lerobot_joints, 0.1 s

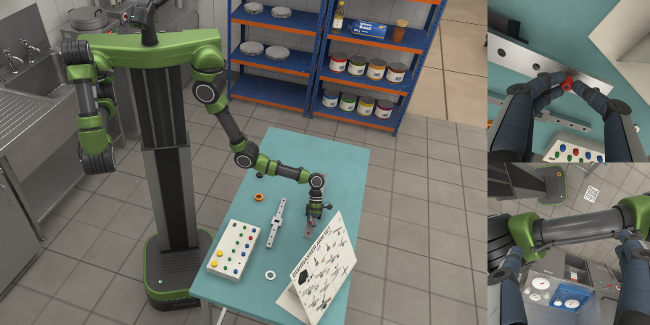R joints -4 81 128 -3 111 2, 253 -201 1659, 0 0 -100, 100 0 0, 126, tips 0 -75 146, 12 74 147, -12 74 147. L joints 64 21 64 38 -76 99, 369 671 956, -2 1 -100, 98 -17 -3, 9, tips 0 13 144, 12 -13 146, -12 -13 146. Torso joints 844. Base. Camera 1488 93 2451, -72 15 -68, 17 98 3
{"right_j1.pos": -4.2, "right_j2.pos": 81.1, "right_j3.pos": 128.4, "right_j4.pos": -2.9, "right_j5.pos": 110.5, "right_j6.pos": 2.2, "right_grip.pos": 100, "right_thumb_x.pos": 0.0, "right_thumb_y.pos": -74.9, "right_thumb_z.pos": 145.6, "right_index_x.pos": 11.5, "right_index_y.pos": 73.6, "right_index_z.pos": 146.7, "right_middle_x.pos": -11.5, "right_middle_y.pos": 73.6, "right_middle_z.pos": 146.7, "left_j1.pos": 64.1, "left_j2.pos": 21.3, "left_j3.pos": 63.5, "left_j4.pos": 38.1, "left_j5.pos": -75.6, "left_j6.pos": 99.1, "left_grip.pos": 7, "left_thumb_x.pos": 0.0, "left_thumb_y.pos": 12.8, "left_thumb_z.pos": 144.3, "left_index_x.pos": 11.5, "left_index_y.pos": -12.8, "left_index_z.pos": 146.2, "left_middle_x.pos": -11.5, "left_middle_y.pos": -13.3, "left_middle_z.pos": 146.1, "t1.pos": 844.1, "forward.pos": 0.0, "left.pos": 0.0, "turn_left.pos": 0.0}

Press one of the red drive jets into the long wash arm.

{"right_j1.pos": -4.2, "right_j2.pos": 81.1, "right_j3.pos": 128.4, "right_j4.pos": -2.9, "right_j5.pos": 110.5, "right_j6.pos": 2.2, "right_grip.pos": 100, "right_thumb_x.pos": 0.0, "right_thumb_y.pos": -74.8, "right_thumb_z.pos": 145.6, "right_index_x.pos": 11.5, "right_index_y.pos": 73.6, "right_index_z.pos": 146.8, "right_middle_x.pos": -11.5, "right_middle_y.pos": 73.6, "right_middle_z.pos": 146.8, "left_j1.pos": 63.0, "left_j2.pos": 21.4, "left_j3.pos": 62.5, "left_j4.pos": 36.0, "left_j5.pos": -74.1, "left_j6.pos": 99.6, "left_grip.pos": 0, "left_thumb_x.pos": 0.0, "left_thumb_y.pos": -3.3, "left_thumb_z.pos": 137.3, "left_index_x.pos": 11.5, "left_index_y.pos": 0.7, "left_index_z.pos": 141.0, "left_middle_x.pos": -11.5, "left_middle_y.pos": 1.6, "left_middle_z.pos": 140.1, "t1.pos": 844.1, "forward.pos": 0.0, "left.pos": 0.0, "turn_left.pos": 0.0}
